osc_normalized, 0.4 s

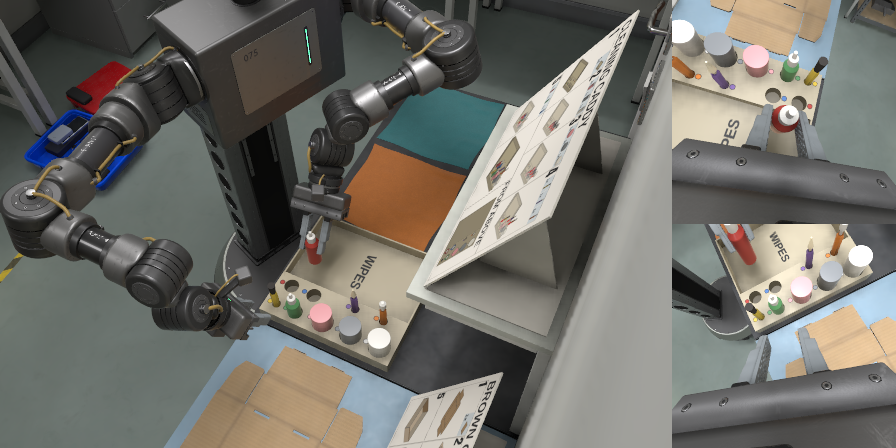R 501 -360 175, -7 56 -83, 99 13 0, 36. L 426 -170 129, 29 -57 -77, -89 -45 0, 29. Base. Camera 1125 -572 1253, -50 34 -80, 64 77 -8

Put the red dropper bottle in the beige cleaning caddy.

[0.000, 0.000, 0.000, 0.000, 0.000, 0.000, 0.35, -0.039, -0.316, -0.123, -0.004, -0.010, -0.101, 0.53, 0.000, 0.000, 0.000]
